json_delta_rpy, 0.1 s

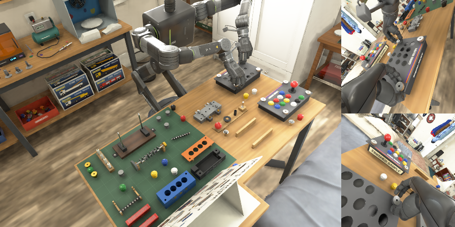R 542 24 864, 0 0 -100, 100 -3 0, 29, tips 15 25 124, 23 68 125, 6 68 125, -10 41 66, -21 39 60. L 415 218 863, 0 0 -100, -80 60 0, 29, tips 15 -25 125, 24 -69 125, 6 -69 125, -10 -40 66, -21 -39 60. Base. Camera 1192 -866 1735, -59 40 -70, 63 77 -10

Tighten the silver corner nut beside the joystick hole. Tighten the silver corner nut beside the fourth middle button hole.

{"right": {"position": {"x": -0.6, "y": -0.5, "z": -0.1}, "rotation": {"roll": -0.1, "pitch": 0.0, "yaw": 8.9}}, "left": {"rotation": {"roll": 0.0, "pitch": 0.0, "yaw": 8.7}}}
